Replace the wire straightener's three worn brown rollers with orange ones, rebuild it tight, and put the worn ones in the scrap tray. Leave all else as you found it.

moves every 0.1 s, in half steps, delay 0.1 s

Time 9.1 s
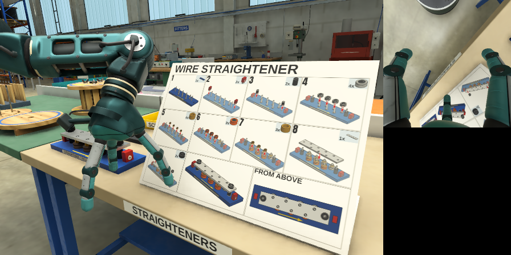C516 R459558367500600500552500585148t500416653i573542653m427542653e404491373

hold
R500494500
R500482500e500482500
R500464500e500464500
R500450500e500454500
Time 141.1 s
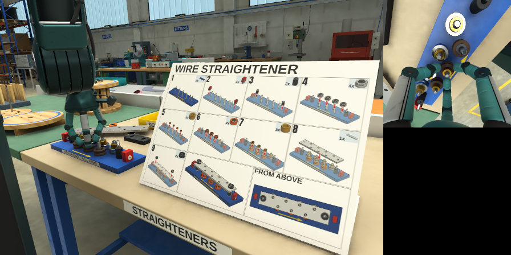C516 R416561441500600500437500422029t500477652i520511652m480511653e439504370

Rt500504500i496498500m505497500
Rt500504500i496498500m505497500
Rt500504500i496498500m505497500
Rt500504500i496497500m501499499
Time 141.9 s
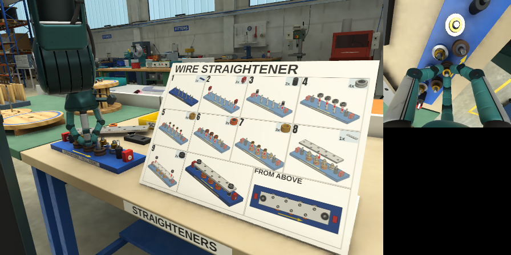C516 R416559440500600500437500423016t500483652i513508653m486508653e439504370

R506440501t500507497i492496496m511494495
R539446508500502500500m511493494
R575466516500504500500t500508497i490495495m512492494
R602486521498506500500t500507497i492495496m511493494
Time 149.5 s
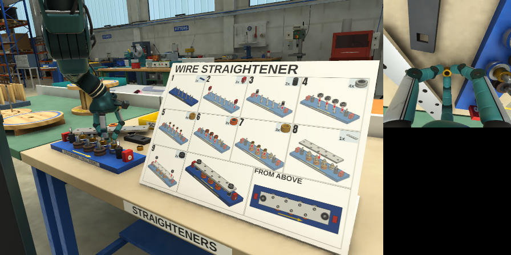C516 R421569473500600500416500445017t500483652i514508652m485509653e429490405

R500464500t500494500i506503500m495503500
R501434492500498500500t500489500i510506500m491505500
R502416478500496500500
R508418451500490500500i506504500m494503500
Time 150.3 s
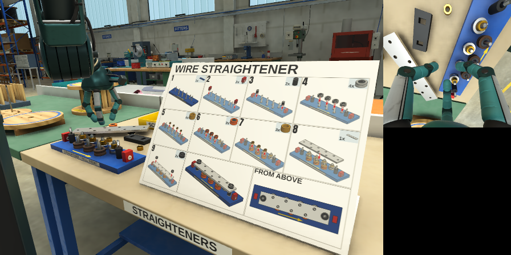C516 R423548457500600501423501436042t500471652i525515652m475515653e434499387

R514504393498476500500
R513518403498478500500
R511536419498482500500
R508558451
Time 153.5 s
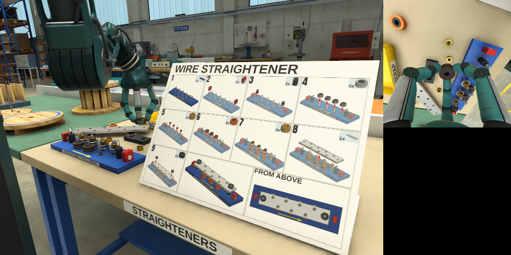C516 R457548450499600500419499442028t500478652i519511652m480511652e445503374

R588500556502522498500
R586498556502522498500
R587498554500522498500
R589498554500522498500
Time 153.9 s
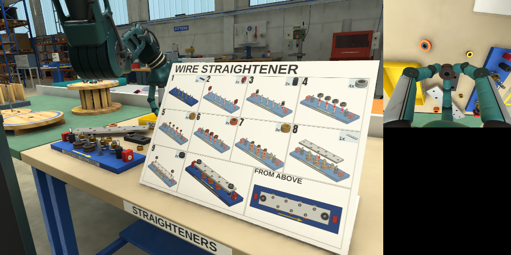C516 R475548462500600500410500456028t500478652i519511652m480511652e449500387

R589500554502524498500
R586500556502524498500
R586498556500522500500
R585498554500520500500
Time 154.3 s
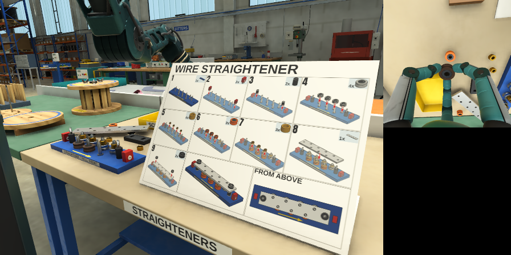C516 R493548473500600500404500471028t500478652i519511652m480511652e457493402

R579498549500520498500
R559500535502516498500
R538502522502510498500
R515504510
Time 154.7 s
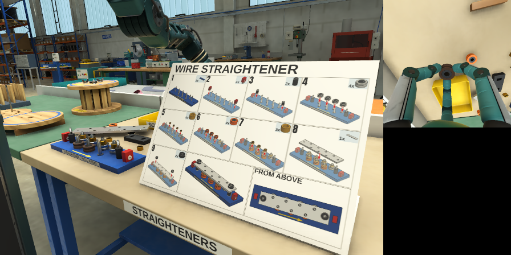C516 R507548482499600500401499483028t500478652i519511652m480511652e467480417

Rt500514494i484492492m518489490
Rt500512495i486493494m516490492
Rt500511496i488494495m514490493
Rm514490493 B500500501
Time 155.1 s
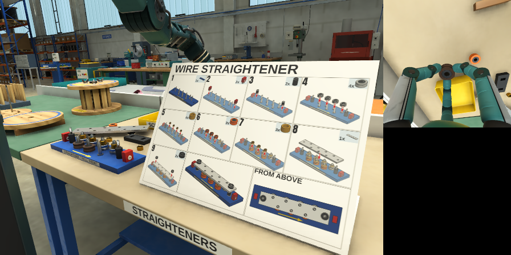C516 R508548482500600500401500484028t500477652i519511652m480511652e468477419

Rm514490493 B503500510
Rm514490493 B509500527
Rm514490493 B515501546
R500502502m514490493 B519501559
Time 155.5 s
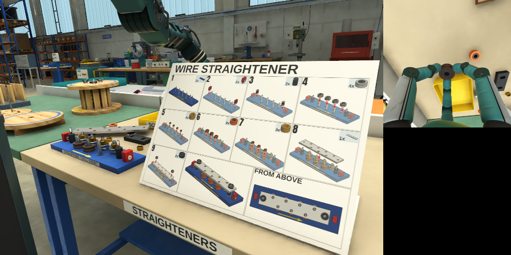C516 R504548486500600500402500479028t500477652i519511652m480511652e468477421

R500502504m514490493 B521501565
Rm514490493 B520501564
Rm514490493 B518501557
Rm514490493 B513501541
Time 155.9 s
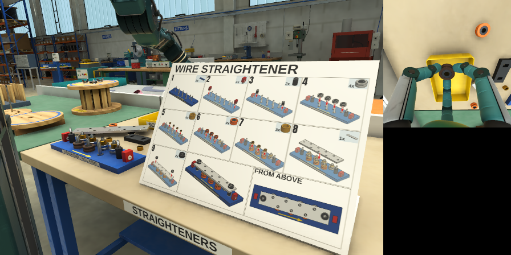C516 R487549502500600500407500462028t500477652i519511652m480511652e463477430

Rm514490493 B507500521
R502498496m514490493
Rm514490492
Rm514490492
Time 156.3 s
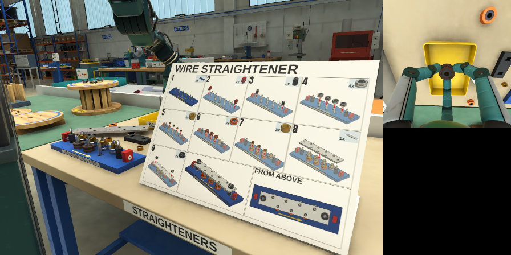C516 R481548506500600500410500457028t500477652i519511652m480511652e460477433

Rm514490493
Rm513490493
Rm513490493
Rm513490493
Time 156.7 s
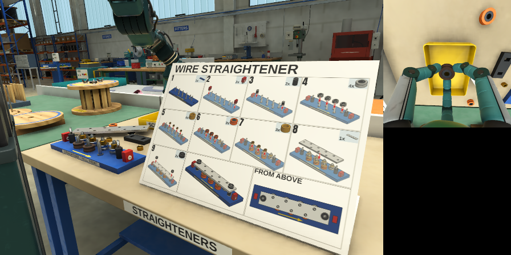C516 R481548505500600500410500457028t500477652i519511652m480511652e460477433

Rm513489493
Rm513489493
Rm513489493
Rm513489493
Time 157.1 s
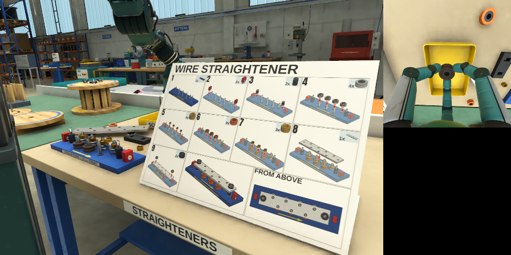C516 R481548505500600500410500457028t500477652i519511652m480511652e460477433

R500498500m513489493e500508498
Rm513489493e500520496
Rm513489493e499532494
R500498500m513489493e500538496
Rm513489493e500542496
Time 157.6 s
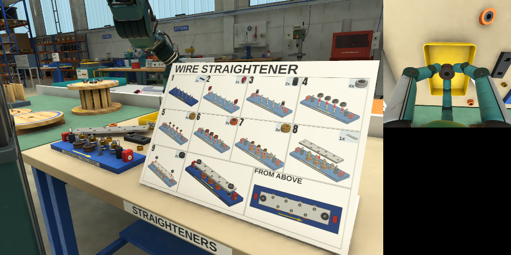C516 R481548505500600500410500457028t500477652i519511652m480511652e460481432

Rm513489493e500542498
R500500500m513489493e500538500
Rm513489493e500532500
R500500500i488494495m513489493e500526500
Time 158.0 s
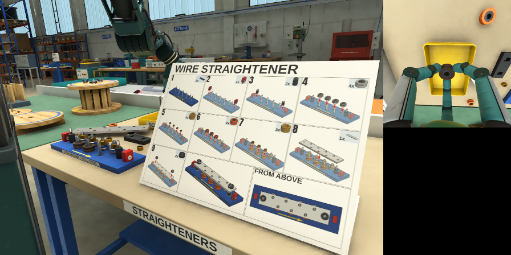C516 R481548505500600500410500457028t500477652i519511652m480511652e460489432

Rm513489493e500518502
Rm513489493
Rm513489493
Rm513489493
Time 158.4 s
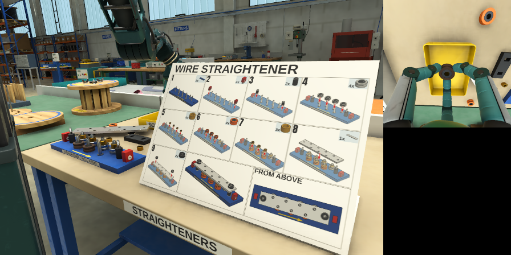C516 R481548505500600500410500457029t500477652i519511652m480511652e460493432

Rm513489493
Rm513489493
R500502500t499512495m513489493
R498514498m513489493
R496530496m513489493
R495550491500502500500m513489493
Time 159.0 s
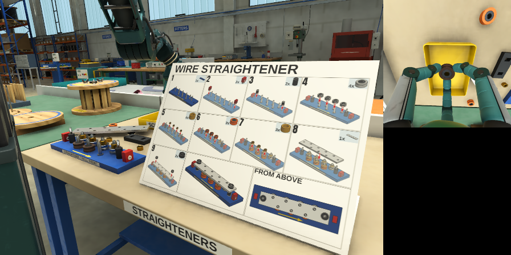C516 R481549505500600500410500457028t500477652i519511652m480511652e460493432

R495562493m513489493
R497564494m513489493
R498554498500500500500i487493494m514488492
R500544500t499514494i485492493m516487491
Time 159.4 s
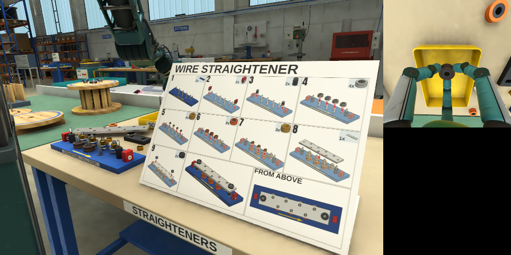C516 R480561504500600500409500458028t500477652i519511652m480511652e460493431

R500534500t499515493i483491492m517486490
R500518500t499516493i482490491m518485490
R500506500t499514494i486492493m516487491
Rt499512495i489494495m513488493
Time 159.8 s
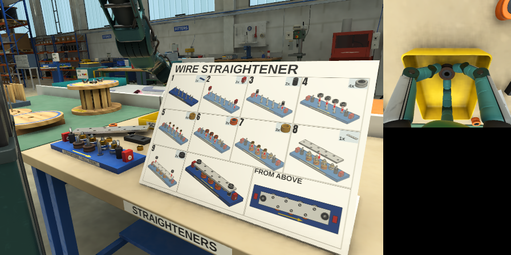C516 R480568504500600500409500458028t500478652i519511652m480511652e460491433

Ri489494495m513488493
Rt500509497i492496497m510491495
Rt500503499i497498499m504497499
Rt500499500i500500499m499500500
Ri501500500
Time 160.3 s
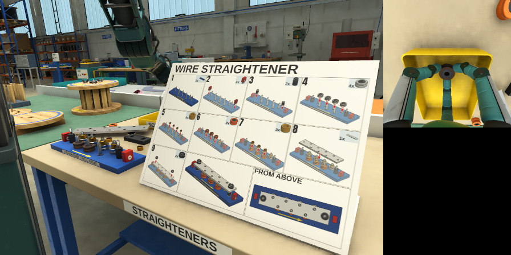C516 R480568504500600500409500458029t500477653i519511653m480512653e460491433

Rt500499500i501501500m499501500
R500490500t500498500i502501500m498501500
R500478500t500494500i505503500m495503500
R500456500t500493500i506504500m494503500
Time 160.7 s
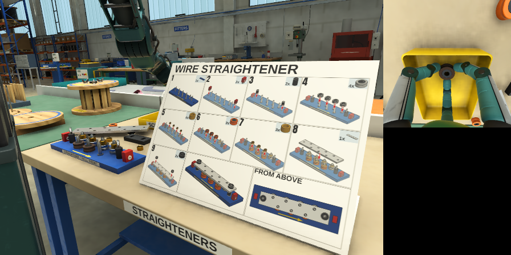C516 R480567504500600500409500458034t500475653i521512653m478513653e460491433

R502436498
R513414495500506500500
R527406489498512500500
R552412482498522500500
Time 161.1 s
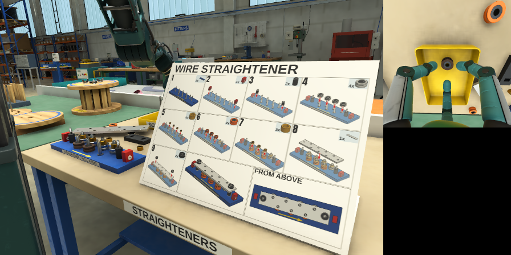C516 R481555504500600500409500459047t500468653i527516653m472516653e460494430

R573426476500530500500
R586436469500536502500
R588440468498538502500
R588440468498540500500
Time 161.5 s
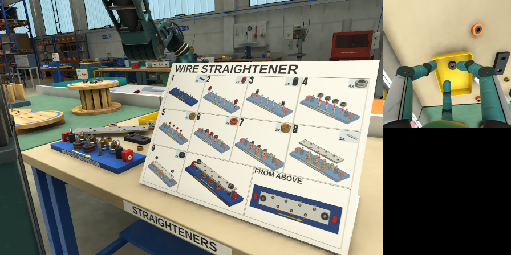C516 R494539499500600501403500477047t500468653i527516653m472516653e466493431

R588440470498538498500
R588440470500538500500
R588440470500538500500
R588440470498538500500
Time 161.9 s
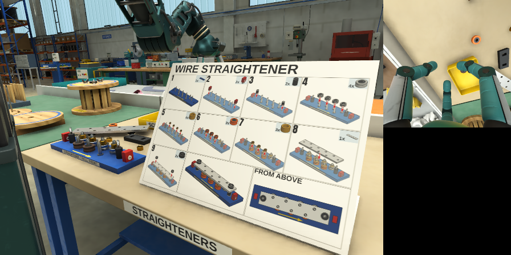C516 R512527492500600500400500505047t500468653i527516653m472516653e475488433

R590440468498538500500
R590442468500538500500
R588442468500538500500
R589446464498538500500
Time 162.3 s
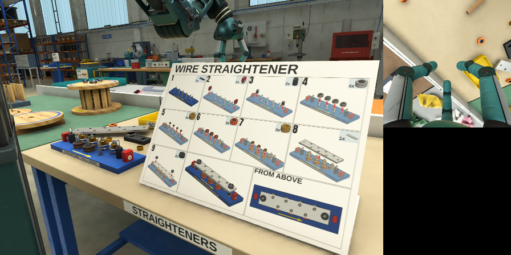C516 R530515486500600500405499531047t500468653i527516653m472516653e487479435

R589452458498538500500
R588466447500538498500
R585478437500536498500
R580496428500532500500
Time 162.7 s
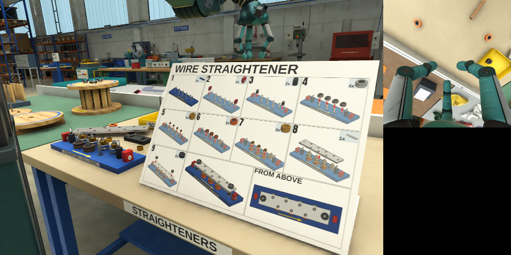C516 R548505477500600500417500556047t500468653i527516653m472516653e499468435

R575510422500526500500
R564530417500522500500
R556542416500518500500
R548550415500516500500
